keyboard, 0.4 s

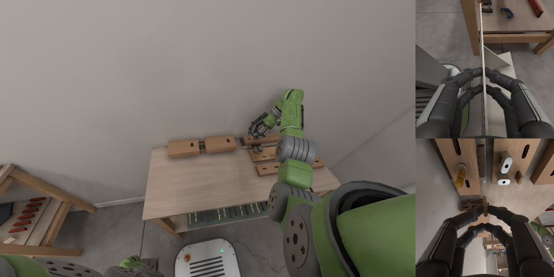R 252 564 530, -53 84 -9, 13 -3 -99, 2, tips 19 -7 147, 18 11 146, -18 6 145, -18 -5 145. L -329 1033 -203, 9 71 -70, -99 2 -11, 0, tips 19 3 145, 18 -9 145, -18 -9 145, -18 4 145. Base. Camera 1555, 0 75 66, 100 0 0

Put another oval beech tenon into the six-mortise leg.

R> d4 f23 w33 i2 q2 l2 x2
